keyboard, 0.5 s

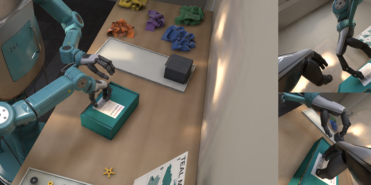R -98 931 837, 11 99 -9, 61 0 79, 40, tips 15 19 124, 21 74 125, 4 74 125. L -72 866 934, 77 50 -40, -46 87 20, 31, tips 15 -24 124, 21 -70 125, 5 -70 125. Base. Camera 1883, 5 72 69, 100 -7 0

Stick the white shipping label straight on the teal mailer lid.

R> a1 f8 L> d34 r21 w24 i2 e4 j3 z14 thumb 0 5 0 index 0 -4 0 middle 0 -5 0
